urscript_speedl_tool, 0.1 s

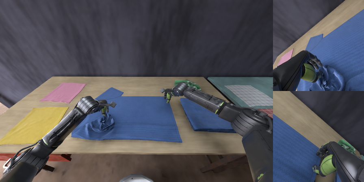R 246 534 522, -1 100 0, -1 0 100, 33, tips 15 23 124, 21 71 126, 4 71 125, -12 72 121, -27 74 109. L -205 503 370, 1 100 -1, 8 -1 -100, 12, tips 14 -33 124, 23 -61 127, 4 -60 126, -13 -62 122, -28 -63 110. Base. Head 0 40. Camera 1369, 0 64 76, 100 0 0

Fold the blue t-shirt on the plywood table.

speedl(in_tool([0.000, 0.000, 0.000, 0.00, 0.00, 0.00]), a=5) # right
rq_move(166) # right
set_thumb([0.000, 0.000, 0.000]) # right
set_index([0.000, 0.000, 0.000]) # right
set_middle([0.000, 0.000, 0.000]) # right
set_ring([0.000, 0.000, 0.000]) # right
set_little([0.000, 0.000, 0.000]) # right
speedl(in_tool([-0.006, 0.106, -0.011, 0.01, 0.01, -0.51]), a=5) # left
rq_move(147) # left
set_thumb([0.000, 0.010, 0.002]) # left
set_index([0.000, 0.000, 0.000]) # left
set_middle([0.000, 0.000, 0.000]) # left
set_ring([0.000, 0.000, 0.000]) # left
set_little([0.009, -0.005, -0.001]) # left
set_base([0.000, 0.000, 0.00])
set_head([0.00, 0.00])
